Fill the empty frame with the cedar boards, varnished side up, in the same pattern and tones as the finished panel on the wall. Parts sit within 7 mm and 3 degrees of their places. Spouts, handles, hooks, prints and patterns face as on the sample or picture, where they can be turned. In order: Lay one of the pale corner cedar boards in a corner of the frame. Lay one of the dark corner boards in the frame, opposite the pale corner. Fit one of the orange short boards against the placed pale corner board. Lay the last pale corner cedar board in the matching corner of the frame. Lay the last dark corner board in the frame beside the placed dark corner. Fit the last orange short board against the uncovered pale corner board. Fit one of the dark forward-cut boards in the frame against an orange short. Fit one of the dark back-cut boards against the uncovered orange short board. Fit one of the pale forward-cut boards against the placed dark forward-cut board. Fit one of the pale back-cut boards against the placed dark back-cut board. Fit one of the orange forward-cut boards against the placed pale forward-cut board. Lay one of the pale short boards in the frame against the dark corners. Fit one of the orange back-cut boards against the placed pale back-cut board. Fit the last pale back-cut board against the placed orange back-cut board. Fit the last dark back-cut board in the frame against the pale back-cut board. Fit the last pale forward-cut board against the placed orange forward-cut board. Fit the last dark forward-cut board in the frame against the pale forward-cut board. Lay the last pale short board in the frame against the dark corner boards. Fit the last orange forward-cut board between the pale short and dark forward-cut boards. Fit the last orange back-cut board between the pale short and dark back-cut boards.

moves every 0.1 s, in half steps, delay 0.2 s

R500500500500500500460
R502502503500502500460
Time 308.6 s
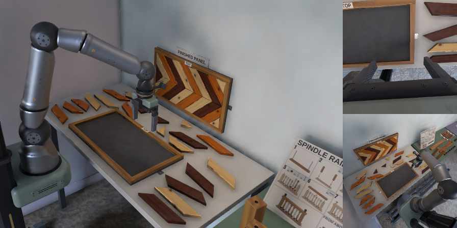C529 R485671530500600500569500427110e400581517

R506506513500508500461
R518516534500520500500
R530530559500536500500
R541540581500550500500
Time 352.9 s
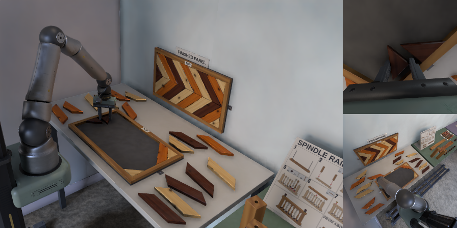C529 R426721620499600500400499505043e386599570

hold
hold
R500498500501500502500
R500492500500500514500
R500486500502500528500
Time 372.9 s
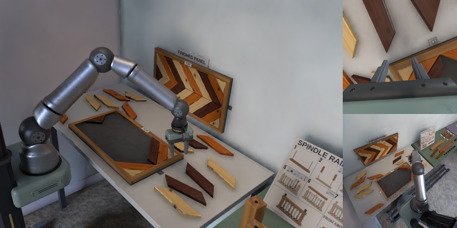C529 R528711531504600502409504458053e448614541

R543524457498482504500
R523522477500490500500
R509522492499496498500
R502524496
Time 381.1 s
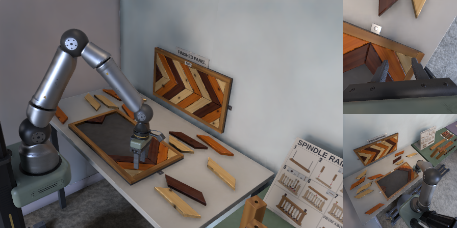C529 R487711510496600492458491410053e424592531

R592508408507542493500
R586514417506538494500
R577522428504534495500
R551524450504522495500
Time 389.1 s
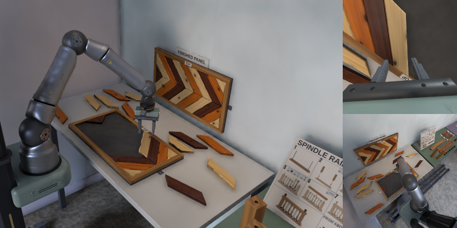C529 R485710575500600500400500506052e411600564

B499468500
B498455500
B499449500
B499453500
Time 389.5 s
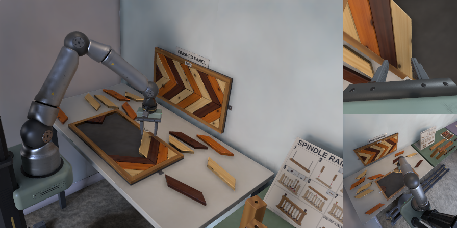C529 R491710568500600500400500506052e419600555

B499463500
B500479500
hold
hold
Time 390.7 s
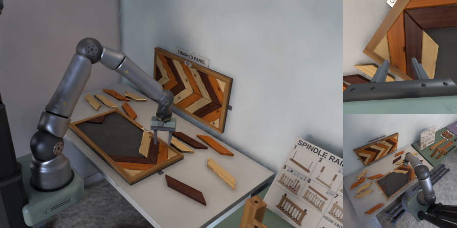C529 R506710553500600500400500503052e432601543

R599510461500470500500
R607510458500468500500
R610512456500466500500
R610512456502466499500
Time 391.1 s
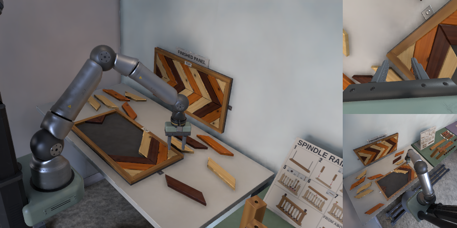C529 R526712545500600500402500482052e448609540

R610510456502468499500
R608510457500468500500
R601510460500468500500
R589510465501472497500
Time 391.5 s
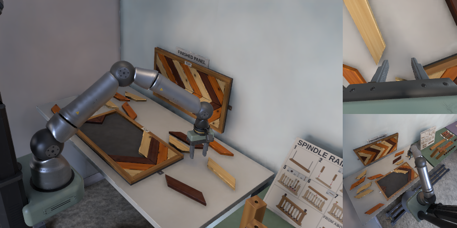C529 R551714536499600500410499457052e467622533

R561506476501482497500
R531504489500492500500
R512500497
hold
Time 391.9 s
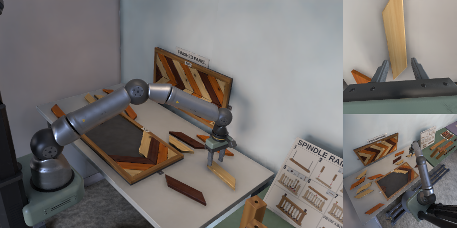C529 R565716530499600500417499444052e478634526

hold
hold
hold
R500512500
R500524500502498499500
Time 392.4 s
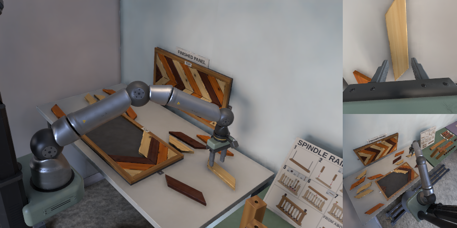C529 R565716530500600500417500444052e478634526

R498530501
R498528501
R501522502
R501512502
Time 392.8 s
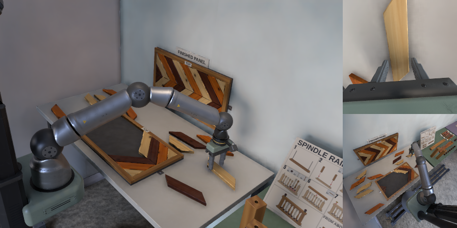C529 R565722530500600501417500444052e479636526

R500504500
hold
hold
R500500500500500500460
R500500500500500500460
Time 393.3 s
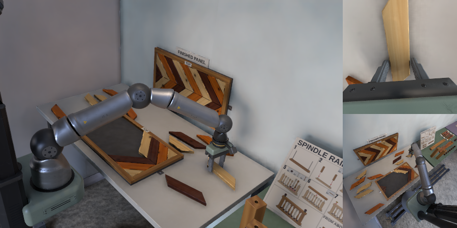C529 R565723530500600501417500444052e479637526

R500500500500500500460
R500500500500500500490
R500498500500500500490
R500488500500500500490
R498474501
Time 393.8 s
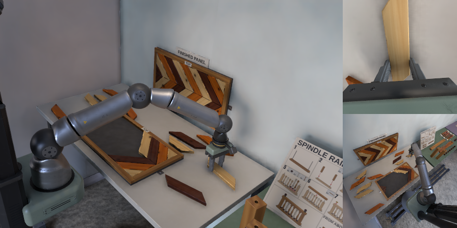C529 R565723530500600501417500444043e479637526

R491462501
R478456503499496498500
R446462509498488501500
R416472515498482501500
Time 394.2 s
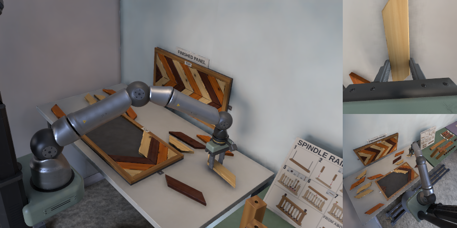C529 R564717531500600501418501443043e476631527

R396482521500478500500e423414525
R385488521500476500500
R382496521498474501500
R383498519499474503500
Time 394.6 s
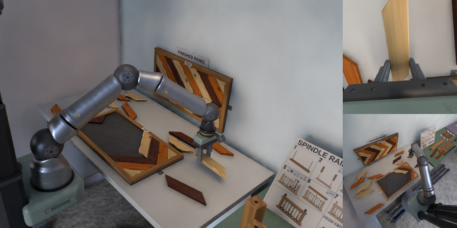C529 R545712534501600501427501432043e460612531

R383500519499476503500
R382500521498476501500
R383500522500474500500
R383500522501474502500
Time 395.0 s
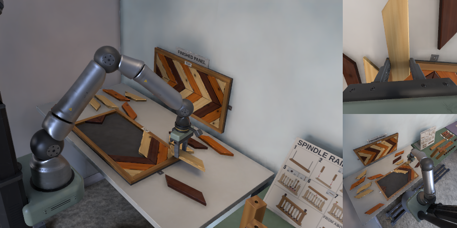C529 R518711538500600500441501419043e443598529

R383498519499476503500
R383500522498476501500
R383500522500476500500
R383500519500474500500
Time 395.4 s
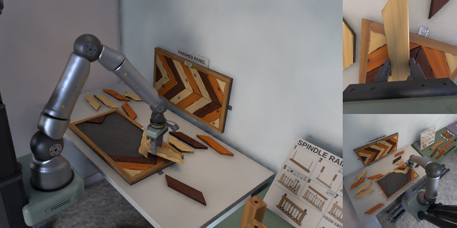C529 R492711543500600500458500409043e427589524

R383500519501474502500
R385504521499476503500
R393510520498478501500
R407514518500480500500
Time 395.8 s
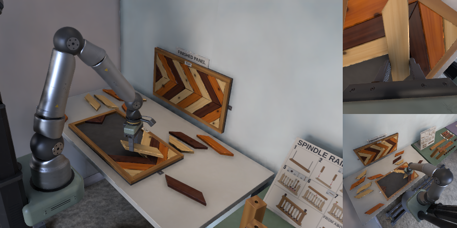C529 R466712547500600501476501403043e415583516

R437514510501486502500
R467512505501492502500
R488508503
hold
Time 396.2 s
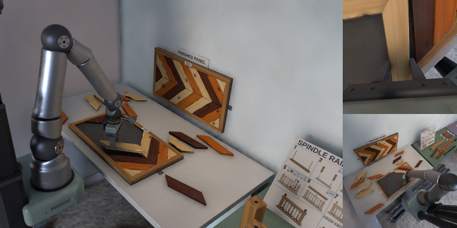C529 R449714550500600501489501401043e410582514

R500500500
hold
R500502500
R502510499499500498500
R502520499499498498500
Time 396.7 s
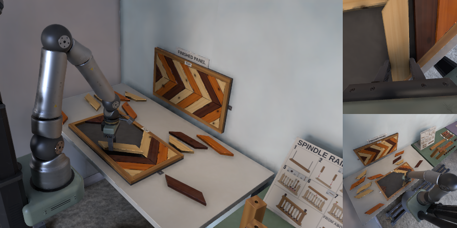C529 R448715550500600501490501400043e410582514

R500522500500496500500
R499520498500494500500
R499514498500494500500
R501510497500496500500
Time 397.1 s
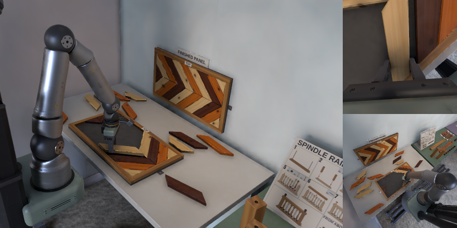C529 R448719550500600500492500400043e413584519

hold
R500500500
hold
hold
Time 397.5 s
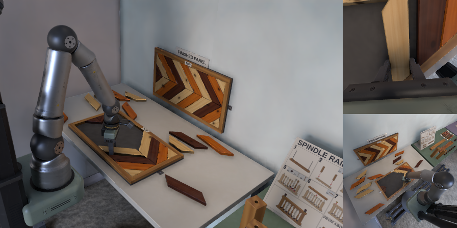C529 R448721549500600500495500400043e413584520

R500500500500500500510
R500500500500500500509
hold
hold
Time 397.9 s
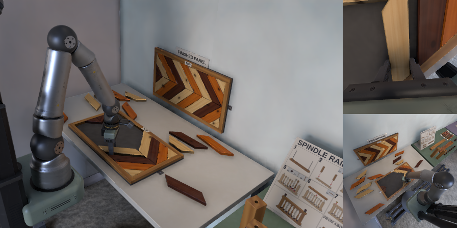C529 R448721549500600500495500400053e413584520

R500500500497500499500
R496492501484500501500
R493486500469500501500
R505488489474500500500
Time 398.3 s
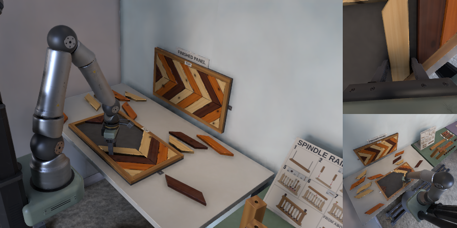C529 R447720549499600495495495400052e412584521

R520496475486500500500
R525498472
R519500478498500501500
R513500484
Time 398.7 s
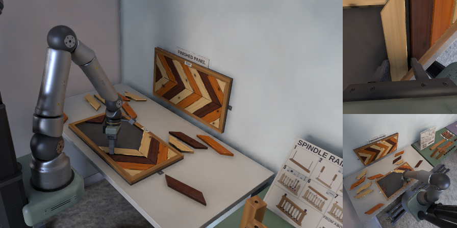C529 R450719546500598482495482402052e412585524

R508500490
hold
hold
R498496504
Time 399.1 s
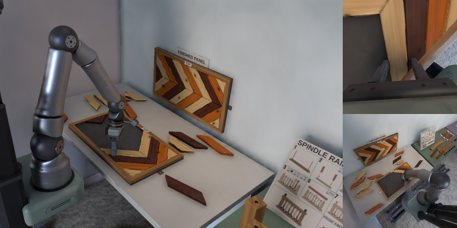C529 R452719544499598482495482402053e413585524

R497492509502500499500
R497486509502500499500
R501482504
R509480503500496500500
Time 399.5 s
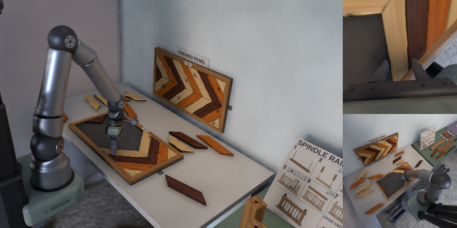C529 R452717545499599483495483402052e412585522

R522478507500488500500
R550478517500470500500
R580484526502454499500
R600492532501444502500
